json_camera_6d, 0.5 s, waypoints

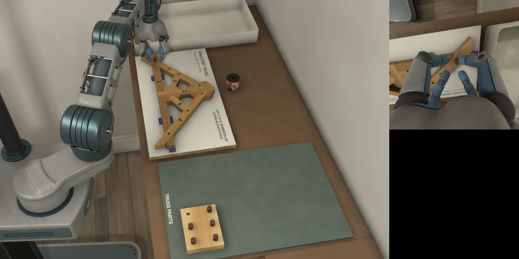R -147 -280 1684, 4 65 76, 68 -58 46, 36, tips 0 -28 158, 28 0 157, 0 28 157, -27 0 157. Base. Camera 1115, -2 -68 -73
{"arm": {"position": [-0.147, -0.280, 1.684], "rotation": [-0.737, -0.497, 0.459, 0.675, -0.580, 0.455], "gripper": 0.036, "thumb": [0.000, -0.028, 0.158], "index": [0.028, 0.000, 0.157], "middle": [0.000, 0.028, 0.157], "ring": [-0.027, 0.000, 0.157]}, "base": [0.000, 0.000, 0.000]}

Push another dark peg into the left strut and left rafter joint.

{"arm": {"position": [-0.123, -0.236, 1.608], "rotation": [-0.742, -0.545, 0.391, 0.636, -0.756, 0.152], "gripper": 0.021, "thumb": [0.000, -0.018, 0.156], "index": [0.017, 0.000, 0.155], "middle": [0.000, 0.017, 0.155], "ring": [-0.018, 0.000, 0.155]}, "base": [0.000, 0.000, 0.000]}
